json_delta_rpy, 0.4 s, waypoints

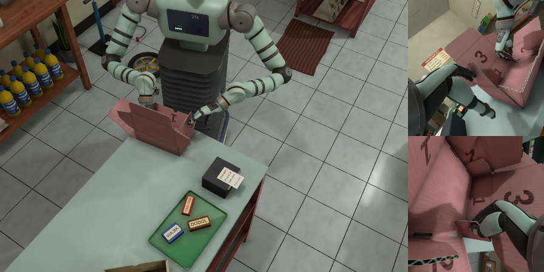R 527 -86 853, 30 -32 -90, 72 69 0, 0, tips 11 35 104, 17 43 105, 1 44 105. L 488 145 912, 37 -36 -86, -63 58 -52, 81, tips 13 7 104, 18 -86 105, 3 -86 105. Base. Camera 1463 382 2180, -58 -13 -80, -23 97 2

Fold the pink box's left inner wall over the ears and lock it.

{"right": {"position": {"x": 0.0, "y": -1.1, "z": -5.5}, "rotation": {"roll": -0.2, "pitch": 0.5, "yaw": -0.1}, "thumb": {"thumb_x": 7.4, "thumb_y": 31.3, "thumb_z": -18.4}, "index": {"index_x": -0.8, "index_y": -23.5, "index_z": -14.6}, "middle": {"middle_x": 3.0, "middle_y": -10.8, "middle_z": -5.9}}, "left": {"position": {"x": -4.2, "y": -5.4, "z": -2.7}, "rotation": {"roll": -0.1, "pitch": 0.1, "yaw": 2.0}, "thumb": {"thumb_x": 0.0, "thumb_y": 2.0, "thumb_z": 0.0}, "index": {"index_x": 1.0, "index_y": -4.1, "index_z": -1.0}, "middle": {"middle_x": 0.0, "middle_y": -2.0, "middle_z": 0.0}}, "base": {"forward": -0.1, "left": -0.1, "turn_left": 0.0}}
